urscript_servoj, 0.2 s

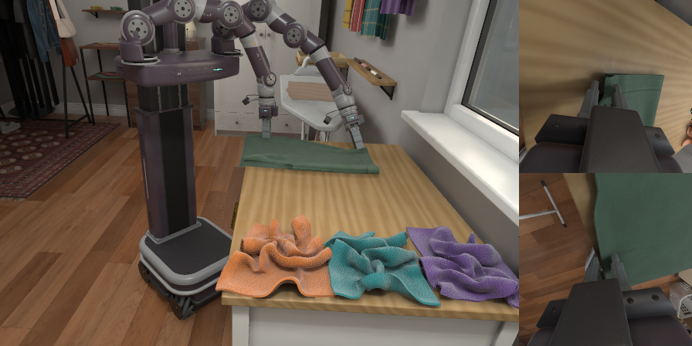R joints -65 66 17 71 -11 26 37, 277 224 183, 8 -2 -100, 61 -79 6, 23. L joints 28 65 44 34 64 21 -44, 606 399 189, 55 -8 -83, 54 -72 43, 27. Torso joints 820. Base. Camera 1277 -770 680, -65 63 -43, 68 73 3
servoj([-1.1271, 1.1521, 0.2923, 1.2335, -0.1923, 0.4488, 0.6418]) # right
rq_move(193) # right
servoj([0.4907, 1.1310, 0.7604, 0.5852, 1.1206, 0.3707, -0.7643]) # left
rq_move(183) # left
set_torso([0.820])
set_base([0.000, 0.000, 0.0000])

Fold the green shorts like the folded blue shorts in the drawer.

servoj([-1.1370, 1.1515, 0.2802, 1.2271, -0.1425, 0.4674, 0.6057]) # right
rq_move(165) # right
servoj([0.5142, 1.0790, 0.8004, 0.6007, 1.1258, 0.3819, -0.7894]) # left
set_base([0.000, 0.000, -0.0002])
